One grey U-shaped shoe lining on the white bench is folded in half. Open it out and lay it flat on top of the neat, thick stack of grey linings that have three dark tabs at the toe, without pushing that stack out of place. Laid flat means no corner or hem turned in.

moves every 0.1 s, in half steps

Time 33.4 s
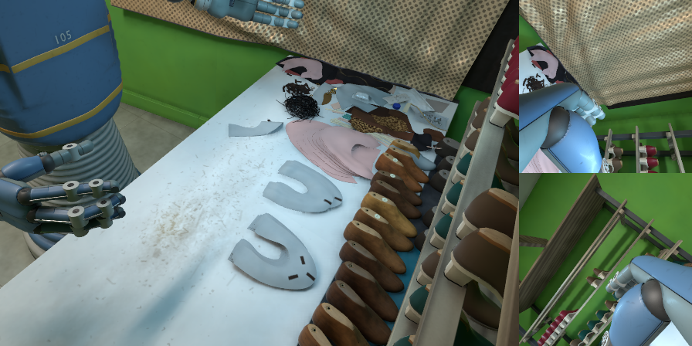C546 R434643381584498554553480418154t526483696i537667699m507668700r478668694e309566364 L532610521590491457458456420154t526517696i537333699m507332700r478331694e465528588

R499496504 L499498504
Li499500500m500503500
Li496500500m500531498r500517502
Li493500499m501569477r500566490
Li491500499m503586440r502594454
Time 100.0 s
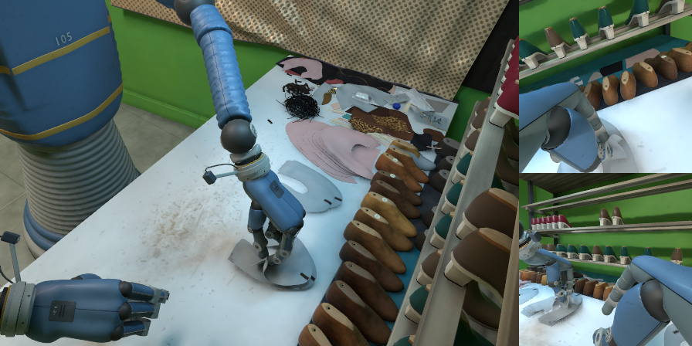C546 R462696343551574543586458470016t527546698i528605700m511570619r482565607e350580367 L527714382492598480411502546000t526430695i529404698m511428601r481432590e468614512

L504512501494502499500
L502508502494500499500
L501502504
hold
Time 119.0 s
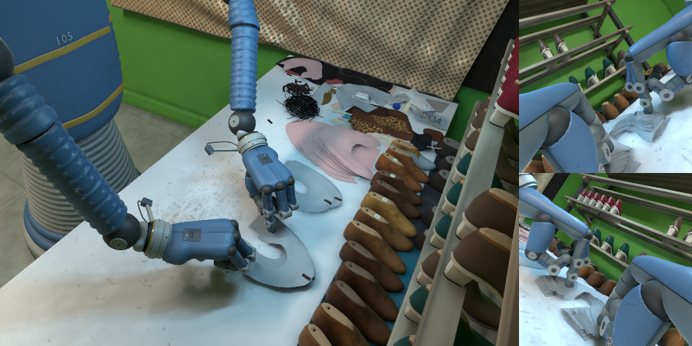C546 R511721380556583502583444503000t537570629i532577698m511570620r481565607e391592392 L533721411526583451462556574000t537430629i532423699m511430620r482436607e493613553

R494496499500482500500 L504496512498508500500e505534517
R494496499500478500500 L504496514498510500500e505534517
R494496499500478500500 L504496512498510500500e503532522
R494496499500482498500 L506494511e502530516
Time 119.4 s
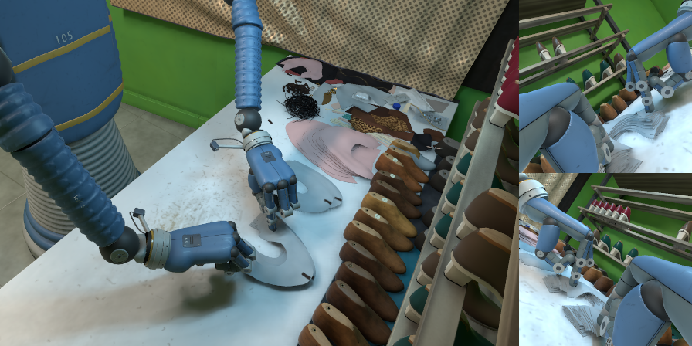C546 R511721380555583509582444514000t537570629i532577698m511570620r481565607e390595390 L534720412523583449466556576000t537430629i532423699m511430620r482436607e494616557

R494496501500488498500 L503496510500504500500
R494498501500494500500
L498496502500502500500
Ri500501500
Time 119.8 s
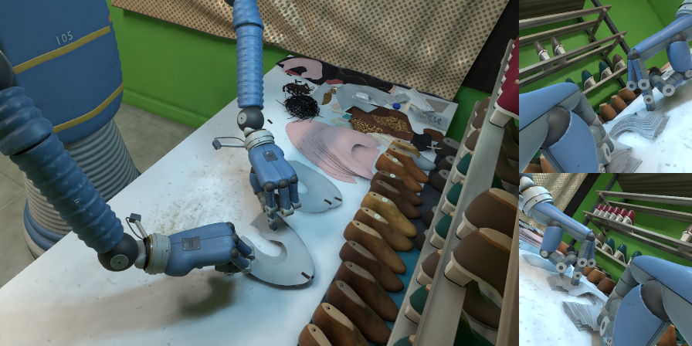C546 R510721380554583511581444517000t537570629i532576698m511570620r481565607e390597390 L534720413522583449467556576000t537430629i532423699m511430620r482436607e495617559

hold
hold
R501496504500504500500 L498496500
R499496504500510500500 L498496498500496500500
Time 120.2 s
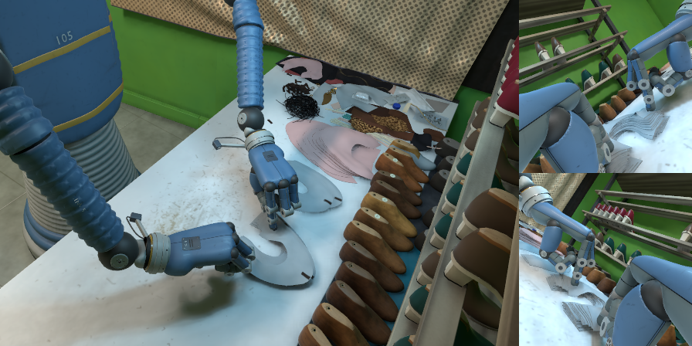C546 R510721380554583511581444517000t537569629i532576698m511570620r481565607e390597390 L535721413522583449467556576000t537430629i532423699m511430620r482436607e495617559

R499496504500516498500 L497496494500494500500i500503499
R495496505500520498500 L497496492500494500500
R495496505500518500500 L495496493500494500500
R497496505500514500500 L497496494
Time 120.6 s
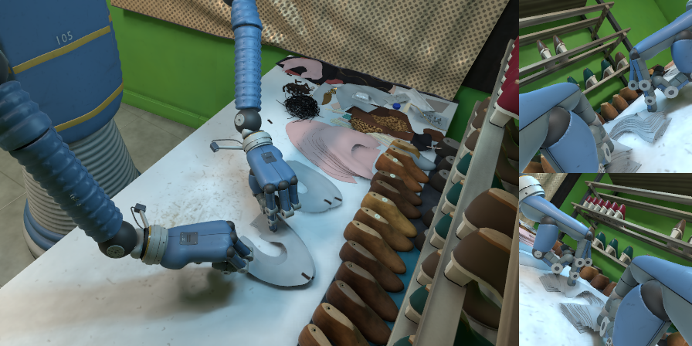C546 R510721380556583504583444506000t537569629i532576698m511570620r481565607e390594389 L534720411524583450464556575000t537430629i532424698m511430620r482436607e494616556

L497496496
L500498500500498500500i500501500
L498496500
hold
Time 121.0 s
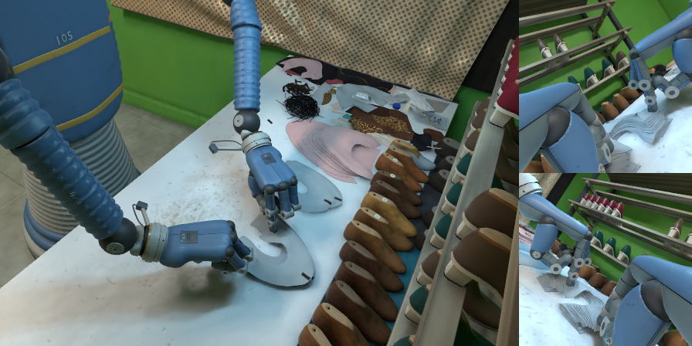C546 R510721380556583503583444505000t537569629i532576698m511570620r481565607e390593390 L534721411524583450463556574000t537430629i532423698m511430620r482436607e493616555

hold
hold
R498492502500502500500
R499488504
R501480504
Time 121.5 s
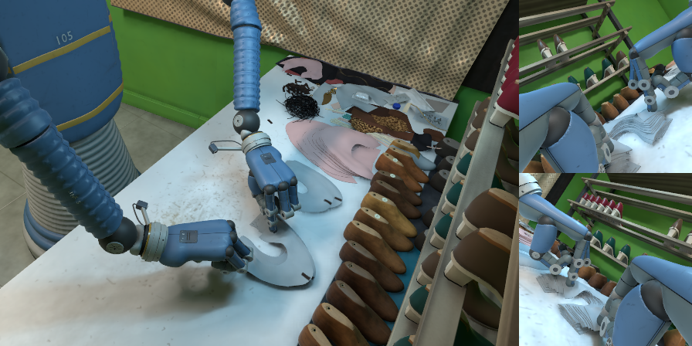C546 R510720380556583503583444504000t537569629i532576698m511570620r481565607e390592390 L534721411524583450463556575000t537430629i532423698m511430620r482436607e493615555

R501474504e500502498
R503472504
R505472505500504502500
R516474510500510500500 Li500501500
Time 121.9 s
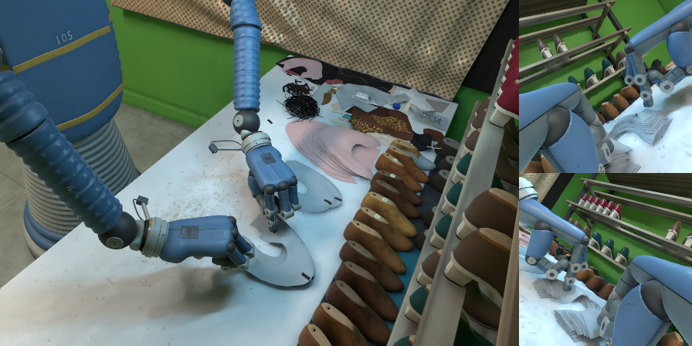C546 R510717380556583503583444504000t537569629i532576698m511570620r481565607e389589390 L534721411524583450463556574000t537430629i532423698m511430620r482436607e493615555

R524478514500516500500 Li500499500
R529484516498520500500
R529486516498522500500 Li500501500
R524488514498518500500 Li500501500
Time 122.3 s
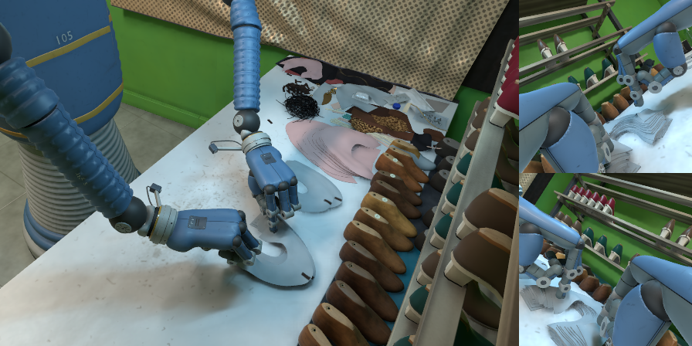C546 R515714382556583497583444495000t537569629i532576698m511570620r481565607e393586395 L535721411524583450463556574000t537429629i532423698m511430620r482436607e493615555

R516490510498514500500
R507494505
R501496504 Li500501500
hold
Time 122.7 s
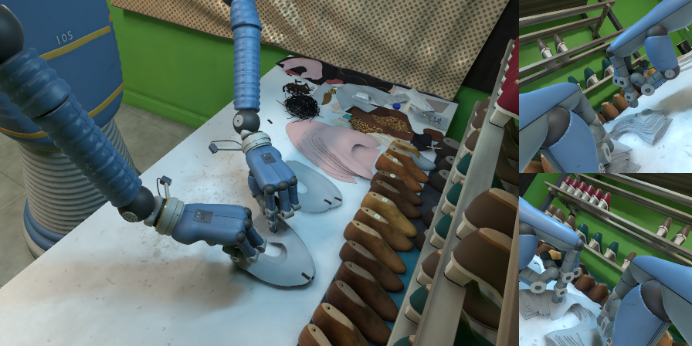C546 R518713383555583492582444489000t537569629i532576698m511570620r481565607e395584398 L534721411524583450463556574000t537429629i532423699m511430620r482436607e493615555

hold
hold
R500498502
R500502502
R500508502
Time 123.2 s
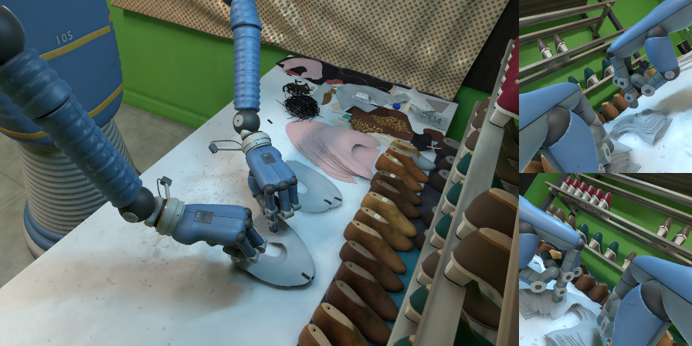C546 R518713383555583492582444489000t537569629i532576698m511570620r481565607e396585398 L535721411524583450463556574000t537430629i532423698m511430620r482436607e493615555

R498514502
R498516502
R500514502
R500512502
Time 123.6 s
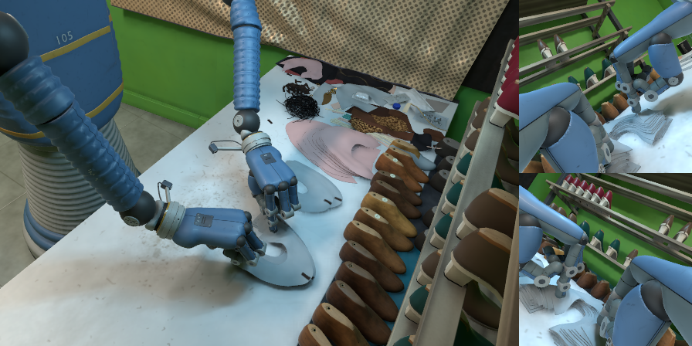C546 R518716383555583492582444489000t537569629i532576698m511570620r481565607e396588398 L534721411524583450463556574000t537430629i532423698m511430620r482436607e493615555

R500512502
R498512502
R498508500
hold
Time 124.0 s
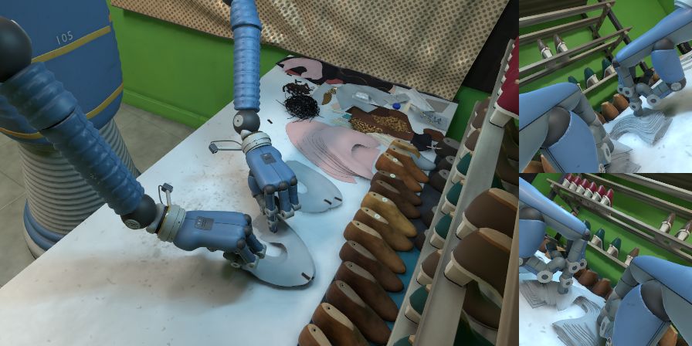C546 R518719383555583492582444489000t537569629i532576698m511570620r481565607e397590398 L535721411524583450463556574000t537430629i532423698m511430620r482436607e493615555

R498498502
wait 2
R498498502
hold
L498496502500502498500
R498498502 L499496504
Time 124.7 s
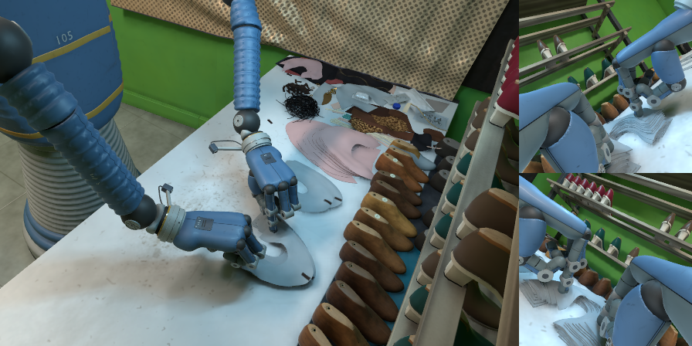C546 R518720383555583492582444489000t537569629i532576698m511570620r481565607e397591398 L535721411524583450464556575000t537430629i532423698m511430620r482436607e493615555

L499496508500506500500
L502496512500508500500
L504496514500510500500
L504496514498510500500
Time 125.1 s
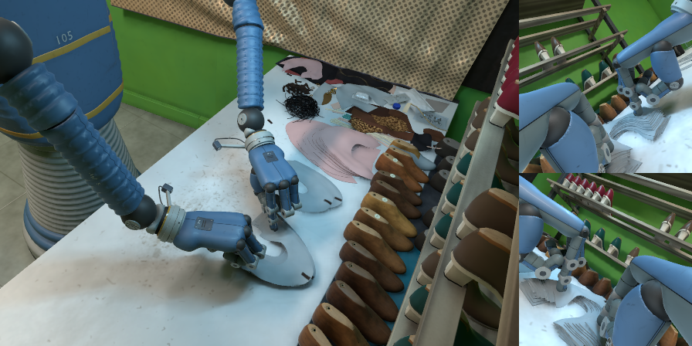C546 R518720383555583492582444489000t537569629i532576698m511570620r481565607e397591398 L535721412522583449467556576000t537430629i532423698m511430620r482436607e494617558

Ri499502501 L502496512
L502496512500504500500
L499496506500504500500
R498496500
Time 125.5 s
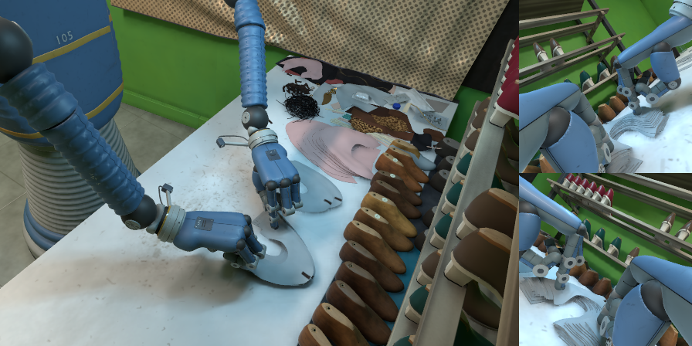C546 R518720383555583492582444489000t537570629i531578699m511570620r481565607e397591398 L536721414520583448470556578000t537430629i532423699m511430620r482436607e495619562

Ri500499500
hold
hold
L496492503
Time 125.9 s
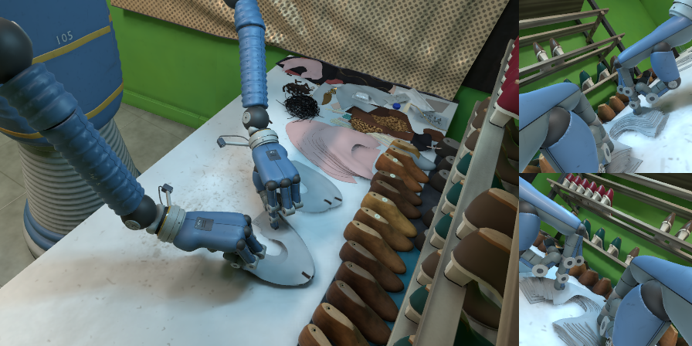C546 R518720383555583492582444489000t537570629i532577699m511570620r481565607e397591398 L536721414520583448470556578000t537430629i532423699m511430620r482436607e495620562

L496486503
L496476503
L496466501500498500500
R498496502 L500454502503494504500
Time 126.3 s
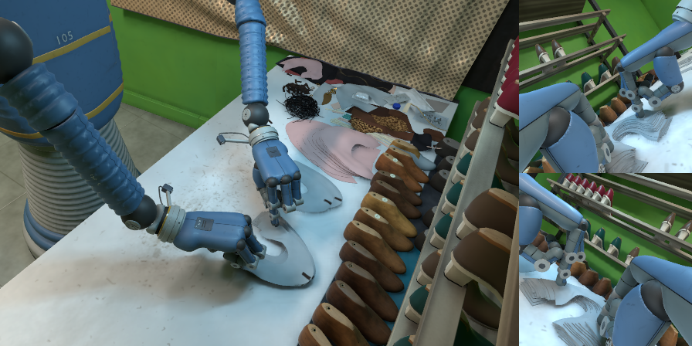C546 R518720383555583492582444489000t537570629i532577698m511570620r481565607e397591398 L536717414520583448469556577000t537430629i532423698m511430620r482436607e496617563

L503444504505490509500
L509434509510484515500
L514426510513478518500
L518420511515474520500
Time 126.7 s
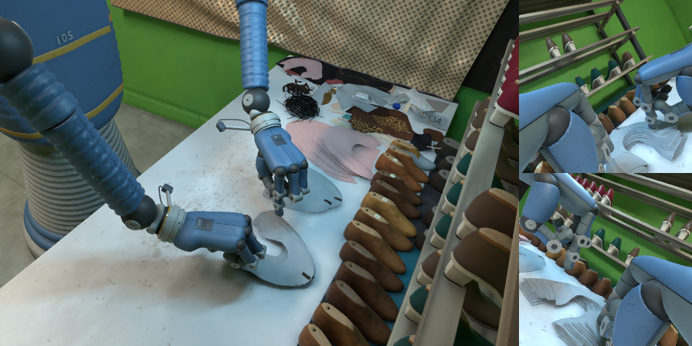C546 R518720383555583492582444489000t537570629i532577698m511570620r481565607e397591398 L537708416518586453458550576000t537430629i532423698m511430620r482436607e494600559

L521418515517472520500
L522420515517474520500
L522424515517474518500
L518438511514480514500
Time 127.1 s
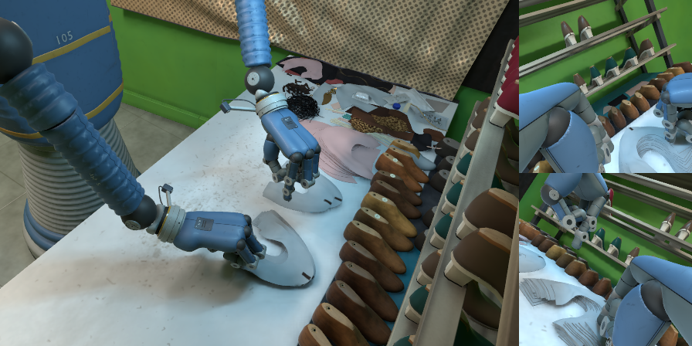C546 R518720383555583492582444489000t537570629i532577698m511570620r481565607e397591398 L541693419512592464438535570000t537430629i532423698m511430620r482436607e486575548

L511454508511486508500
L505474505509492503500
hold
hold
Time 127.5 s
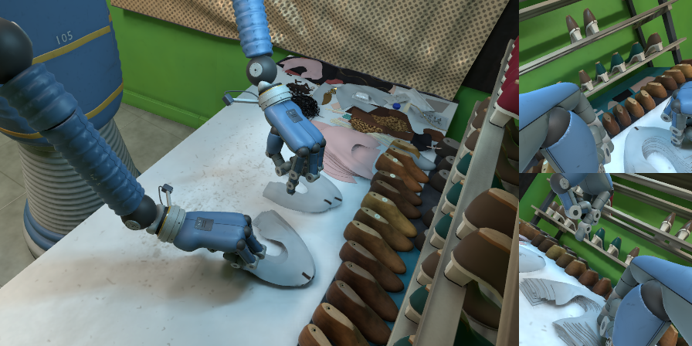C546 R518720383555583492582444489000t537570629i532577698m511570620r481565607e397591398 L543689420511594468434531568000t537430629i532423698m511430620r482436607e479566542

hold
hold
R498498500
R498500498
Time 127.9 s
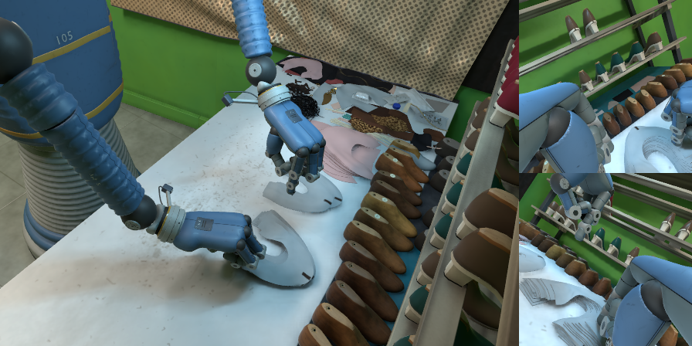C546 R518720383555583492582444489000t537570629i532577698m511570620r481565607e397591398 L543689420511594468434531569000t537430629i532423698m511430620r482436607e478565541

R497500494
R497498492
R497496492
R497496492
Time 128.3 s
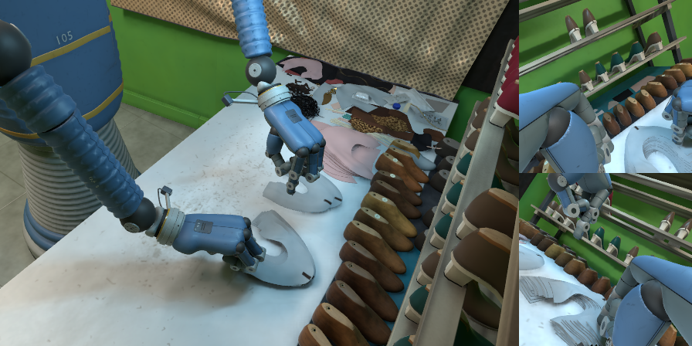C546 R518720381555583492582444489000t537570629i532577698m511570620r481565607e397592398 L543689420511594469434531569000t537430629i532423698m511430620r482436607e478565541

R497496494
hold
hold
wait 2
R498494502
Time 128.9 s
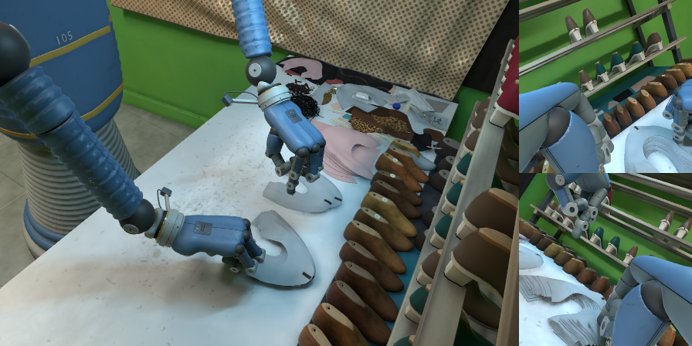C546 R518720380555583492582444489000t537570629i532577698m511570620r481565607e396592397 L543689420511594469434531569000t537430629i532423698m511430620r482436607e478565541

R498488502
R498480502
R498474502
R496468503502502500500
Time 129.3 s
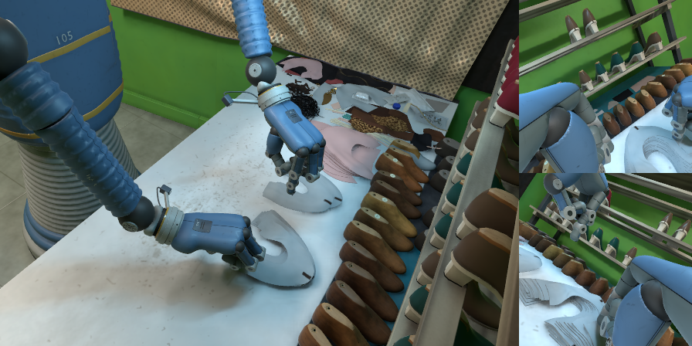C546 R518717380555583492582444489000t537570629i532577698m511570620r481565607e396590397 L543689420511594469434531569000t537430629i532423698m511430620r482436607e478565541

R490462500502502502500
R477456495507504503500
R466450489509504507500
R453442485511506508500
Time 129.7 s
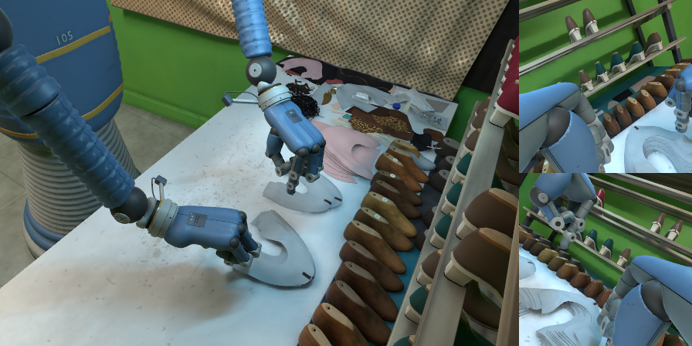C546 R513710379553584494583447484000t537570629i532577698m511570620r481565607e393582396 L543689420511594469434531569000t537430629i532423698m511430620r482436607e478565541

R446438480514506510500
R442436479514508510500
R442438479516508512500
R444440480516508512500
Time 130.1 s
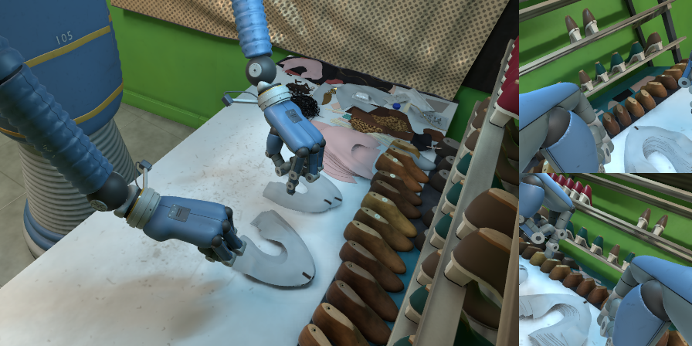C546 R502699375548588499585453475000t537570629i532577698m511570620r481565607e383568393 L543689420511594469434531569000t537430629i532423698m511430620r482436607e478565541

R448442480514508510500
R459454486509506509500
R471468492507504507500
R486484498
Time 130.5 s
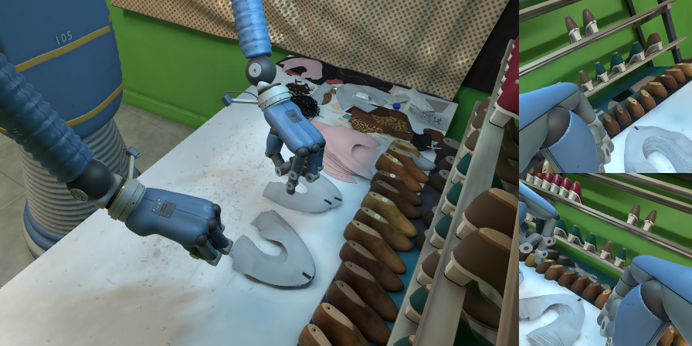C546 R495692372544590502586459469000t537570629i532577698m511570620r481565607e375558391 L542689420511594469434531569000t537430629i532423698m511430620r482436607e478565541

hold
R498496502
hold
hold
Ri500501500
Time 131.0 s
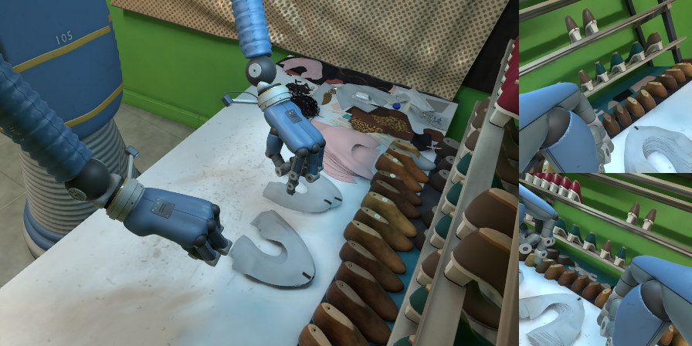C546 R495692372543590503586460468000t537570629i532577698m511570620r481565607e374557390 L543689420511594469434531569000t537430629i532423698m511430620r482436607e478565541

Rt500502506i499514504m500500506r500500501
Rt497488545i497536507m499504531r500498520
Rt492451568i499569504m497537565r498517561
Rt491422557i503569498m496586569r497562583
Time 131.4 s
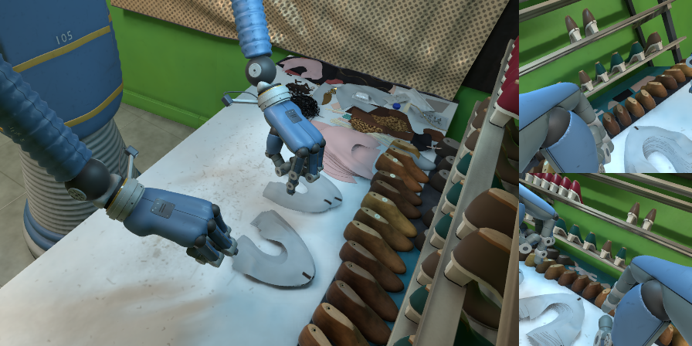C546 R495692372543590503586460469036t531544687i529626706m508587672r480568650e374557390 L543689420511594469434531569000t537430629i532423698m511430620r482436607e478565541

Rt493425524i506547495m498581545r497602562
Rt498459502i503523496m500553514r499587525
Rt499484498i504517496m500524501
Rt500494498m500514499r500514497
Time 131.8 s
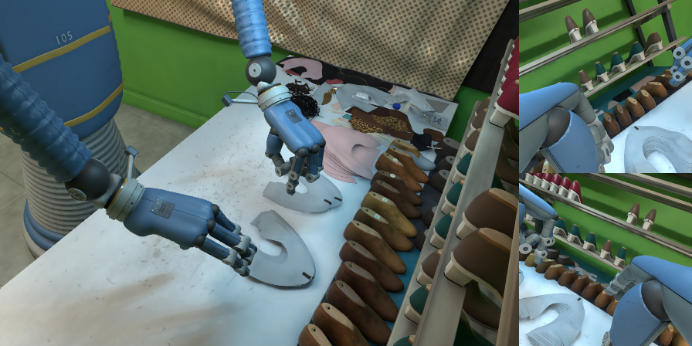C546 R495692372543590503586460469147t527486697i534660701m507659700r478665695e374557390 L543689420511594469434531569000t537430629i532423698m511430620r482436607e478565541

Rt500496499m500509499
hold
Li500499500
Lt500499506i499487504m499500506r500500501
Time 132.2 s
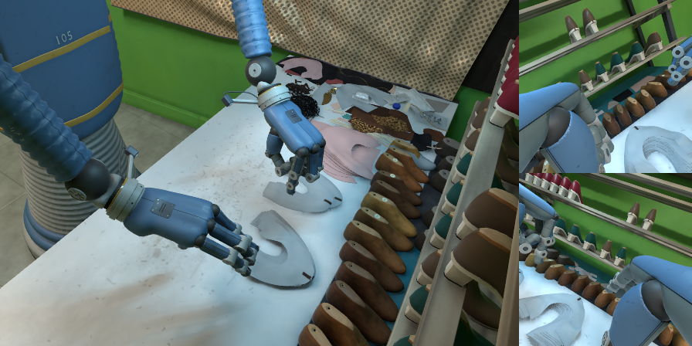C546 R495692372543590503586460469154t527482696i537665699m507667699r478669693e374557390 L543689420511594469434531569000t537430629i532423698m511430620r482436607e478565541

Lt497512545i498467507m498496531r500503520
Lt492549568i499431504m497463564r498483561
Lt491578557i503427498m497414569r496438583
Lt493575524i506448495m498419545r497400563
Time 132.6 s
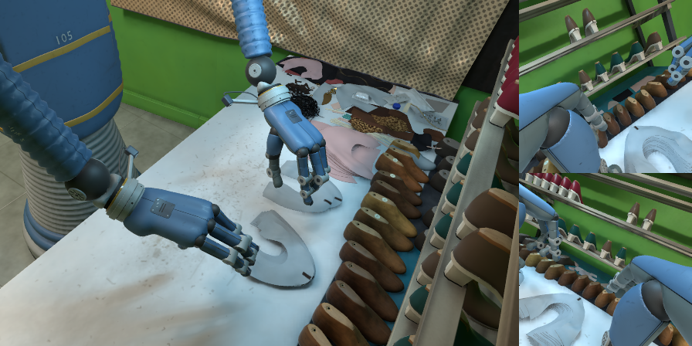C546 R495692372543590503586460469154t527482696i537665699m507667699r478669693e374557390 L543689420511594469434531569067t529472695i531364705m508395686r480420669e478565541

Lt498542502i503477496m499447514r499414525
Lt500516498i504484496m500476500
Lt500506499m500486500r500484497
hold
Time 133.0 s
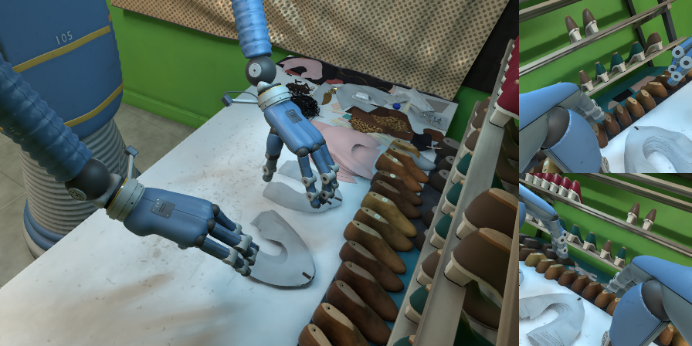C546 R495692372543590503586460469154t527482696i537665699m507667699r478669693e374557390 L543689420511594469434531569154t527517697i537335699m507334700r478333694e478565541

hold
Lr500499500
hold
hold
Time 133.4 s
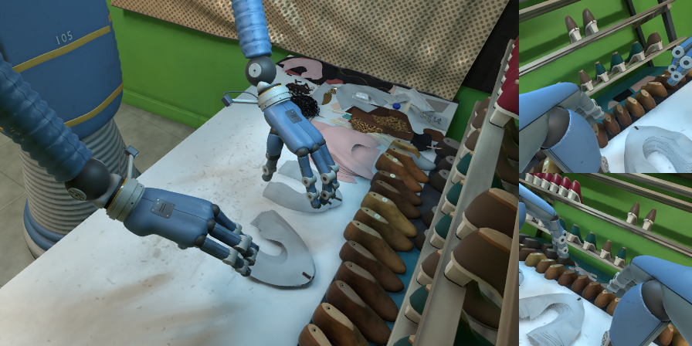C546 R495692372543590503586460469154t527482696i537665699m507667699r478669693e374557390 L543689420511594469434531569154t527518696i537334699m507332700r478331693e478565541

hold
hold
hold
hold
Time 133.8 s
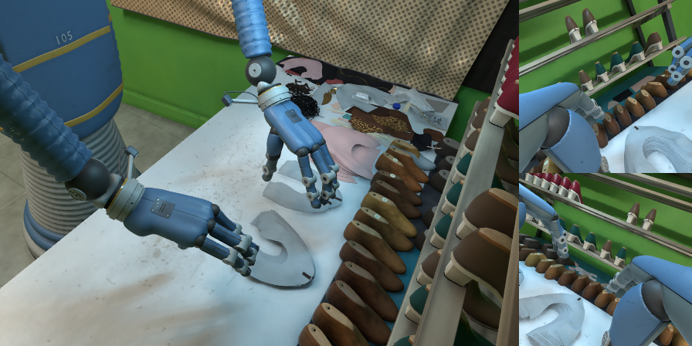C546 R495692372543590503586460469154t527482696i537665699m507667699r478669693e374557390 L543689420511594469434531569154t527518696i537334699m507332700r478331693e478565541

done
